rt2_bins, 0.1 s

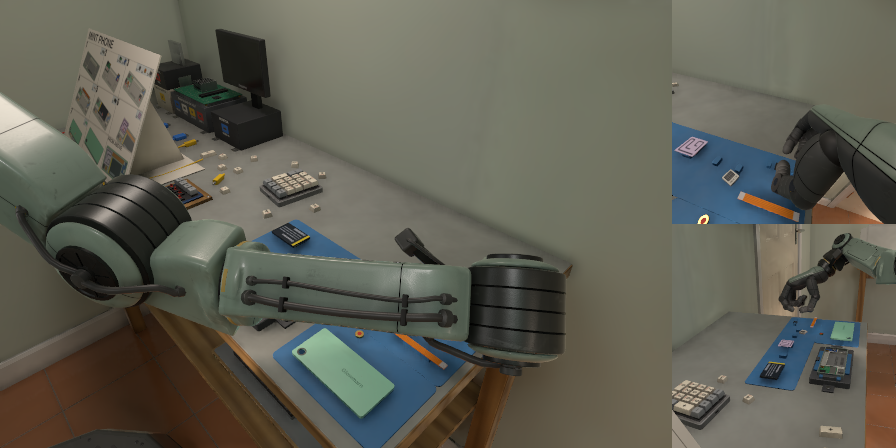R 460 -541 32, 13 45 -88, 97 -24 3, 4, tips 22 39 128, 24 73 130, 8 52 90, -13 48 80. Camera 40 -660 461, 67 48 -56, 58 -82 -2

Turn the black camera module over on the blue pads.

0 128 128 127 130 129 128 246 128 128 128 128 128 128 128 128 128 128 128 128
